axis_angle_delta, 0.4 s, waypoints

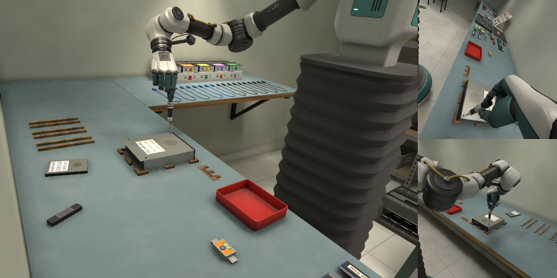R 422 -395 965, 0 7 -100, 45 89 7, 3, tips 18 34 124, 15 62 125, 7 44 66, -9 41 58, -20 39 54. Base. Camera 977 338 1226, -66 -64 -40, -72 68 9

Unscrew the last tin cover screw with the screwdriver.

position: -0.5 0.0 0.3; rotation: 0.01 -0.01 -1.00 35.7; gripper: 0.0; thumb: 0.0 1.0 -0.3; index: 0.2 -1.2 -0.4; middle: 0.0 0.0 0.0; ring: 0.0 0.0 0.0; little: 0.1 0.0 0.0
base: 0.0 0.0 0.0
